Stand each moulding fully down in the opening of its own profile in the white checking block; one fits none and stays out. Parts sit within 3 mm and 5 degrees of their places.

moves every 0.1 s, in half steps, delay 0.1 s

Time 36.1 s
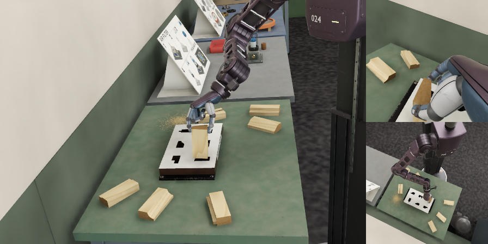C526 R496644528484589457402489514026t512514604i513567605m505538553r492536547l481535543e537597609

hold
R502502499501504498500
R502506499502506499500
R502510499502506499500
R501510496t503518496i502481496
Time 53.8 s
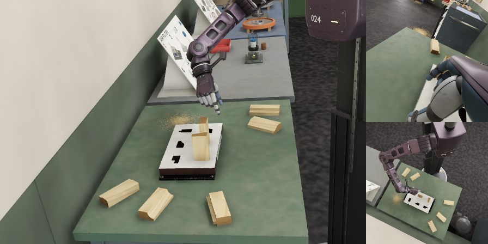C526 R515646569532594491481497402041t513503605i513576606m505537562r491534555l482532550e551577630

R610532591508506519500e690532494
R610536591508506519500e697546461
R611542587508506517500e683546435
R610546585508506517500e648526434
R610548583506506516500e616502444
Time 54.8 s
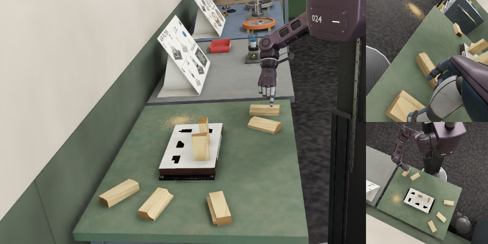C526 R565665612501600499471500404041t513503605i513576606m505537562r491534555l482532550e618584614

hold
R501502496
hold
Rt500501500i500499500
R499506496t500504500i500497500m500500499
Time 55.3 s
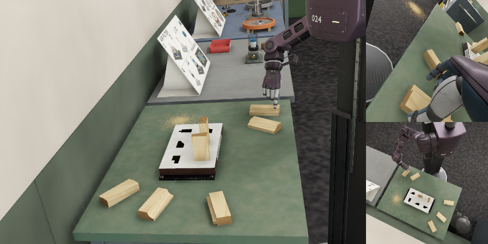C526 R568668614500600500471500404041t513503605i513576606m505537562r491534555l482532550e619585612

R499516498t499500500i500500499m499500500
R499528498t500503500i500497500m500500499
R499536498t500501500m500500501
R499536498t500502500i500496500m501500500
R499528498t499500500i500499500
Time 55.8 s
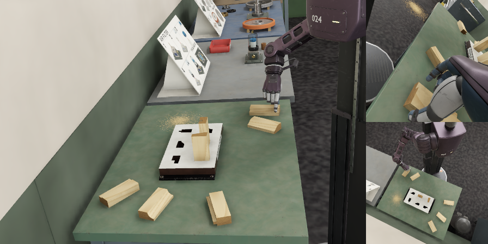C526 R568673614500600500470500404037t513505605i513573605m505537562r491534555l482532550e617589612

R499516496t500503500i500497500
Rt500501500i500501500
Rm499500500
Rt500502500i500498500
Rt500504500i500495500
hold
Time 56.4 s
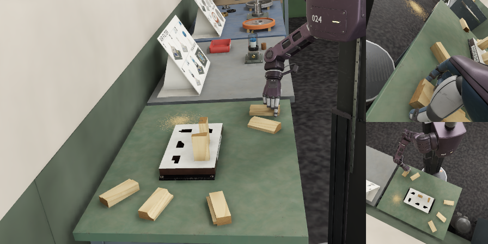C526 R567677613500600500471500404034t512507605i513571605m505537562r491534555l482532550e615591611

Rt500504500i500495500
Rt500504500i500495500
Rt500499500i500499500
Rt500504500i500496500r500500499
Rt501506499i501494499m501500497r500500498l500501498
Rt501507499r500500497l501500498
R498484499501500502500i500493499l501500498
R496462499502500507500t500506500m500500497r500500498l500500498
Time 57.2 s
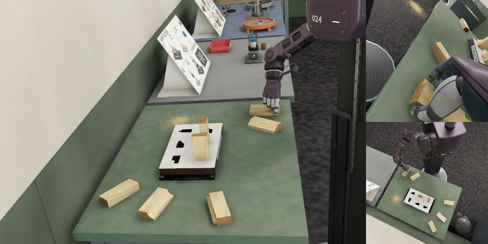C526 R567677613500600500471500404028t513511604i513566605m505537560r491534553l482533548e615591611

R487440503505500512500r500500498
R474426505505500514500m500500498
R456424509506500516500
R443432514506500518500i501494500m500500499r500501499l500501499
R429446518506500518500
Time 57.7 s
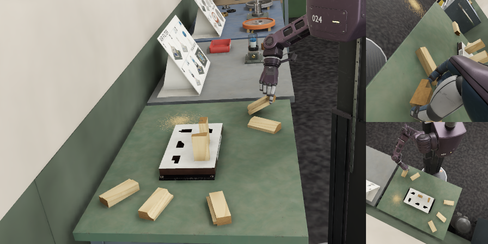C526 R563663615491600503471500404027t513511605i512565605m506537557r492534551l482533546e620584612

R422460521504500518500e472518511
R424474521504500516500e468532504
R436488516505502514500
R458496510
R481500501501500504500
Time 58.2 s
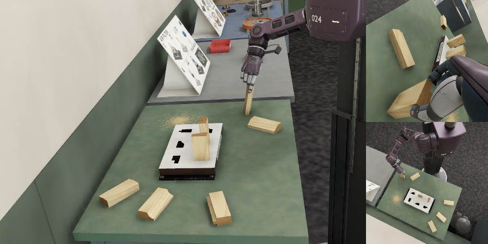C526 R545654621477597507470500404027t512511605i513565605m506537556r492534550l482534545e614587615

hold
hold
hold
hold
hold
